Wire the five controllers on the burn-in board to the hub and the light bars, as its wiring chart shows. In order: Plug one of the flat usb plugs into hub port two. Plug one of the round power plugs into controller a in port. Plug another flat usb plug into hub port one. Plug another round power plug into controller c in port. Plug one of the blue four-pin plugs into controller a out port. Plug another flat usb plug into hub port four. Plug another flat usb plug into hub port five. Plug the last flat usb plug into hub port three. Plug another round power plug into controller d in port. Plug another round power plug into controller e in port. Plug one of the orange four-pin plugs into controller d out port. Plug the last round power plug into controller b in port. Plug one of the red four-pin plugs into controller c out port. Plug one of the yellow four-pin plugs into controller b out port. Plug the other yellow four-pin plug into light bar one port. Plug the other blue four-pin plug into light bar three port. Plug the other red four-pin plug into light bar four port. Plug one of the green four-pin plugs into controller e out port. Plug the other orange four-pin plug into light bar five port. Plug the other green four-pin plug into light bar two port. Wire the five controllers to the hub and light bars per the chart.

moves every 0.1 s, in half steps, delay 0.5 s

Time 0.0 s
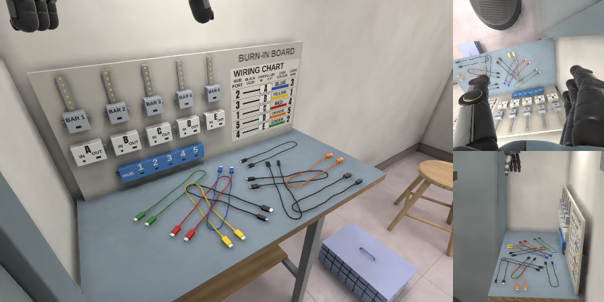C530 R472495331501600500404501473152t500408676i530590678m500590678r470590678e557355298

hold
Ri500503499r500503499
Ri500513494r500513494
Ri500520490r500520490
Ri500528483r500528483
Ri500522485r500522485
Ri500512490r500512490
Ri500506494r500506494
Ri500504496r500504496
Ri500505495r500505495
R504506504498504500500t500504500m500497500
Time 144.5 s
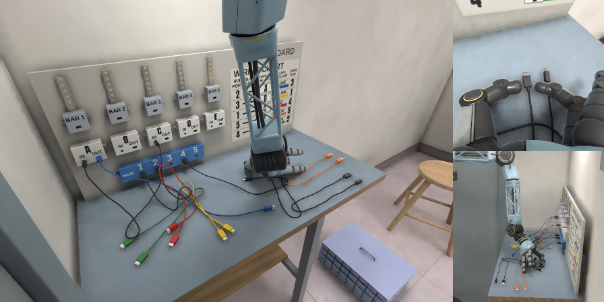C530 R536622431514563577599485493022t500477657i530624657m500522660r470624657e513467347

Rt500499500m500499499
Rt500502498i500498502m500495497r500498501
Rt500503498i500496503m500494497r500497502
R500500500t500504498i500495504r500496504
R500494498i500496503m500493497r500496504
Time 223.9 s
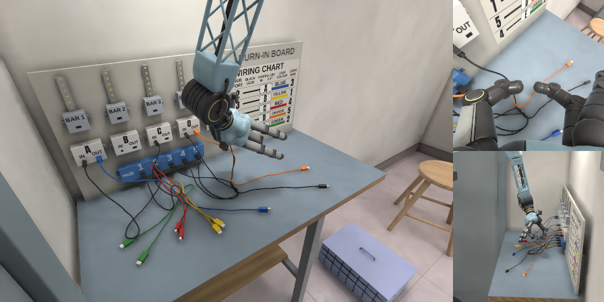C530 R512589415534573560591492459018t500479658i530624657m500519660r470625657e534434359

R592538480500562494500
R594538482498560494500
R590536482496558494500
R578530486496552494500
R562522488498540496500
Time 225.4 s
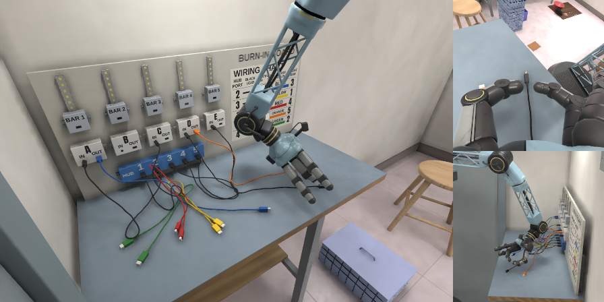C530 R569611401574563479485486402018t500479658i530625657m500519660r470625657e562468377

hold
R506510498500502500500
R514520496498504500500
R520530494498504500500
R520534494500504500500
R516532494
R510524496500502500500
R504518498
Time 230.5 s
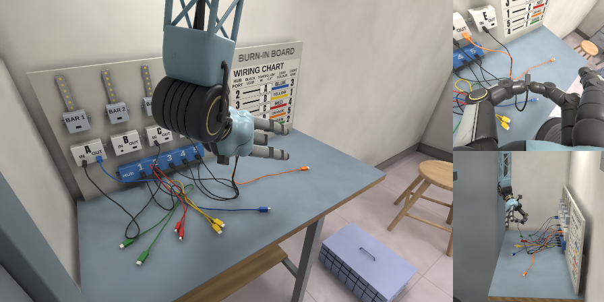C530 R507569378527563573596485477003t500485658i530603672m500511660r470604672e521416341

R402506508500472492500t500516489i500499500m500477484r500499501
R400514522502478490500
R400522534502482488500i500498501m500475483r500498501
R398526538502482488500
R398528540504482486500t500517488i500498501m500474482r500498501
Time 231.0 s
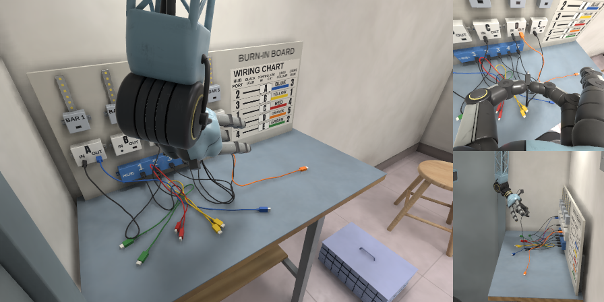C530 R484565371503562578598484510003t500485659i530606671m500511660r470605671e515412332

R398526540504484486500
R402526540504484488500t500518487i500498501m500473480r500498501
R408528540504486490500
R424532538504488492500t500519487i500497502m500472480r500498501
R440534536504490494500
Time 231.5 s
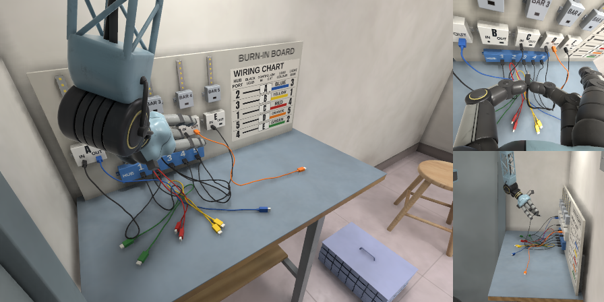C530 R457570377493562578592474529003t500484659i530604672m500511660r470603672e508421328

R462532532t500520486i500498501m500471478r500498501
R476530528
R488524522t500520485i500498501m500470477r500497501
R492516516
R496506510i500497501r500497501
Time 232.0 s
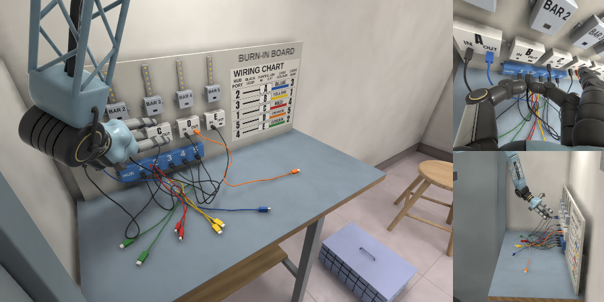C530 R430578388490560580583461540003t500485659i530601673m500511660r470601673e499438326

Rt500517488i500494502m500475482r500495502
R500500502t500514491i500492503m500480487r500492503
Rt500511493i500495502m500484490r500495503
Ri500499501r500499501
Rt500512493i500502500m500482489
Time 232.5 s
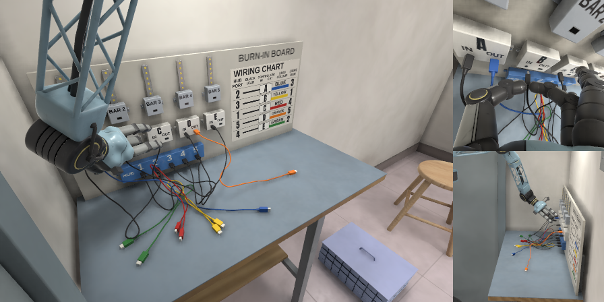C530 R424585394489559580582460541003t500485659i530598675m500511661r470597675e497449327

hold
Rr500502499
R500498500
hold
hold
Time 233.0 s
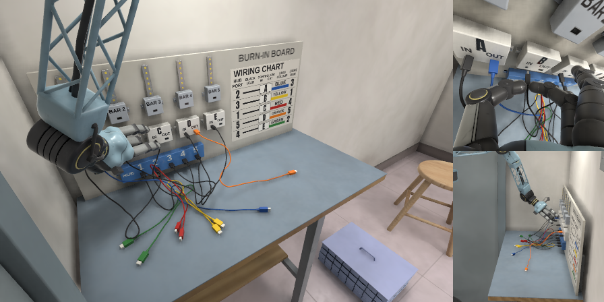C530 R424585394489559580582460541003t500485659i530592677m500511661r470592678e498449327

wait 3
R500500502500494496500
R500500504498490494500
R500498504498488492500
R500498504498488492500i500501499
R498500506t500513492m500480488
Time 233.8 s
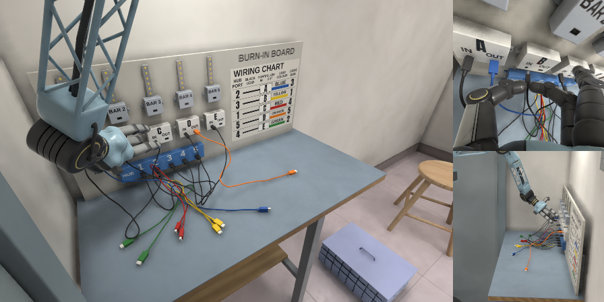C530 R424584394489559580582460541003t500485659i530594677m500511661r470594677e498449327

R496500508
R496500508t500512493m500482489
R498498506t500512492
R498498508
R496498508
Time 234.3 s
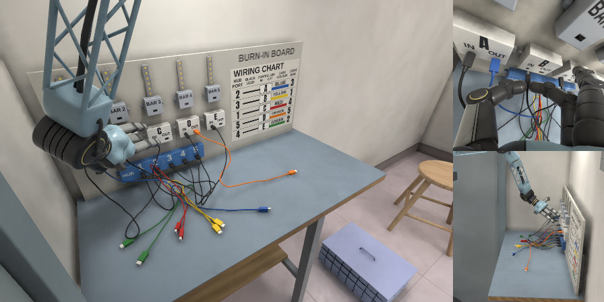C530 R423584395486560578576456548003t500485659i530594677m500511661r470594677e498448328

R496500508t500513491m500480487
Rt500516490m500477484r500501500
Rt500518488m500474481
Rt500520487m500471479
Rt500523484m500467474
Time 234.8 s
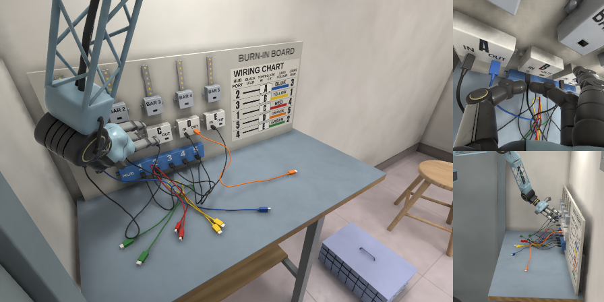C530 R422584397485561578576456549003t500485659i530594676m500511661r470594677e499448328

R498498510t500524483m500466472
R496498516502502500500
R494498520m500465472
R494498520502504500500
R494498522502506502500
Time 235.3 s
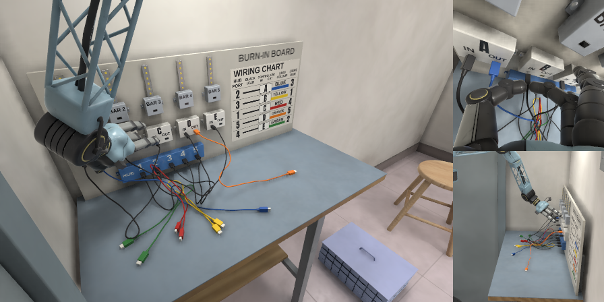C530 R422585397485561578576456549003t500485659i530594676m500511661r470595676e499449328

R494500518502510504500
R498500516504510504500
R498500516504510504500
hold
hold
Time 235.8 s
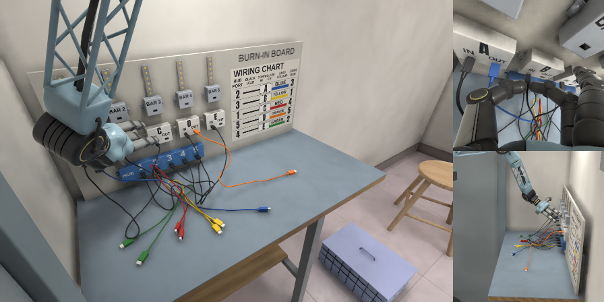C530 R421584398486561578576456548003t500485659i530594676m500511661r470595677e498450328

R498500508
R500500500t500523483m500465472
R500500500t500517488i500508496m500474480r500508496
Rt500505495i500520489m500492492r500520488
R500500502t500496499i500524486m500505498r500521487
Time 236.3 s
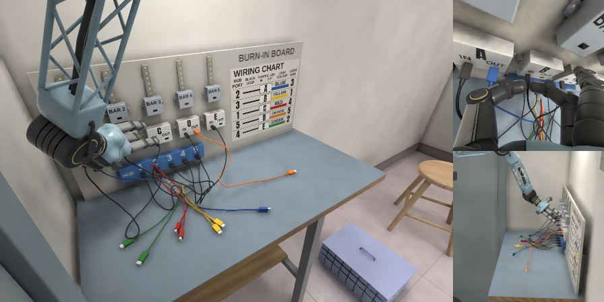C530 R421585398489559580579457543003t500485659i530594676m500511661r470595677e498452328

Rt500494499i500520487m500508498r500516489
Rt500494499i500513490m500509500r500513490
Rt500495500m500505501r500510492
Rt500496500
R498498498t500496500m500501500
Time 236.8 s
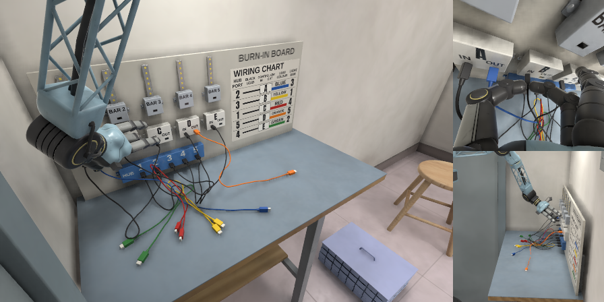C530 R421584398489559580580457542003t500485659i530602672m500511661r470602673e497452327

R500492492t500494500m500502500
R502484482t500494501
R506476470498498500500t500494501m500502500
R516474462498494502500
R538484460496484504500t500501500
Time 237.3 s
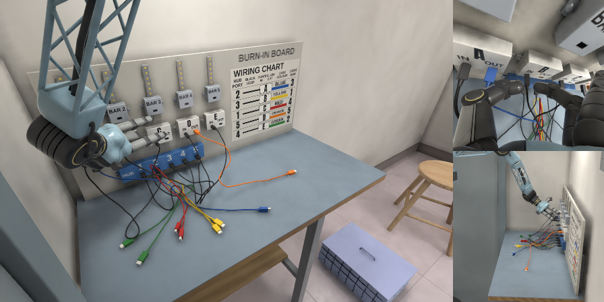C530 R421585398490559580580457542016t500479657i530624658m500519660r470624657e498452327

R560502458492476504500t500503500e520432504
R574516462490470504500e524438508
R578524466488468504500
R580530468488466504500
R580532470488464502500t500501500
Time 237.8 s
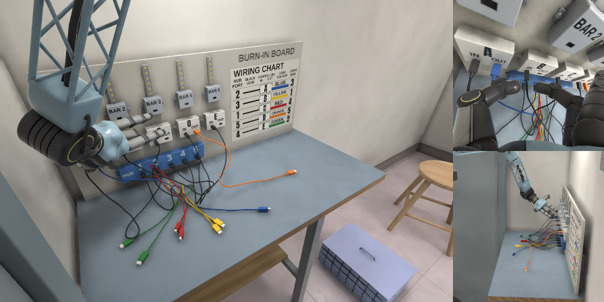C530 R423580393487559580579458544025t500473658i530624657m500521660r470625657e498445326

R580534468486464502500
R580534468486464502500
R584534468484462502500
R586536468484458502500
R584544470484456502500
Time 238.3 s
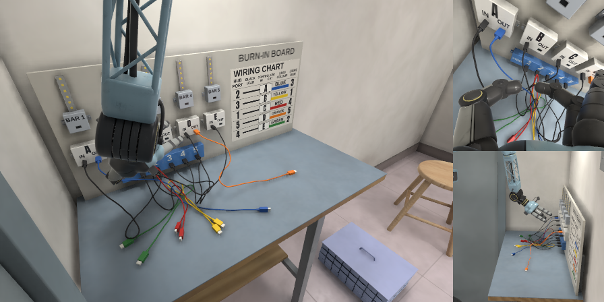C530 R441584382465565568566465567022t500476658i530624657m500521660r470625657e506431332

R576552472484456502500
R556552480484462500500
R536546490488470498500
R518532498492480500500
R508518500496490500500
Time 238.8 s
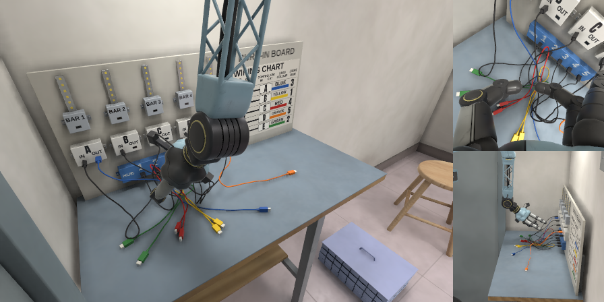C530 R462593373446572544539475589022t500476658i530624657m500521660r470625657e527431353

R502508502498496500500
hold
hold
hold
R502494492500510500500m500499500
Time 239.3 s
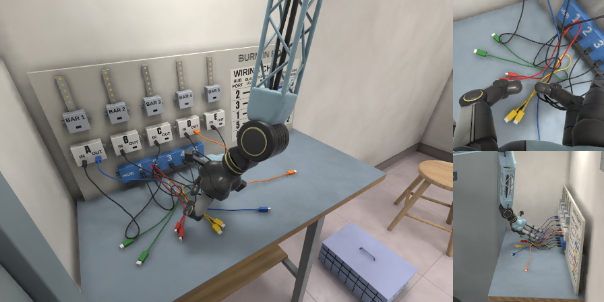C530 R475605367437575518511485598022t500476658i530624657m500521660r470625657e548442369

R502490484500520502500
R500484472502534502500
R502480464502544502500
R500480458502552502500
R498482458504558502500e414500446
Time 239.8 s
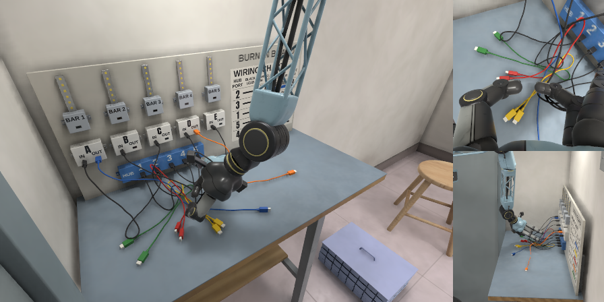C530 R476606367437576517509486599022t500476658i530624657m500521660r470625657e549443370

R494494460504560500500e414514444
R488506462504560500500e418530446
R482522468504562500500
R476530472506562500500
R474536472506558500500
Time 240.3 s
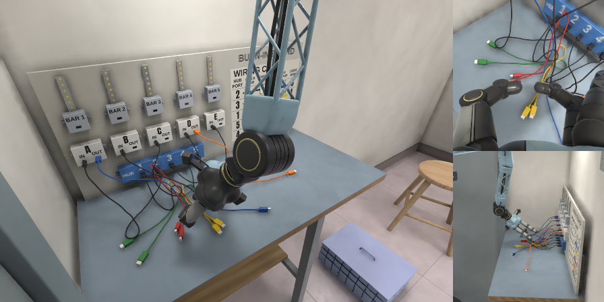C530 R476602360444574536541487590021t500476658i530624657m500521660r470625657e537440363

R474534474504554500500
R480526480502544498500
R486520486502532498500
R492512492502518500500
R496504494502508500500
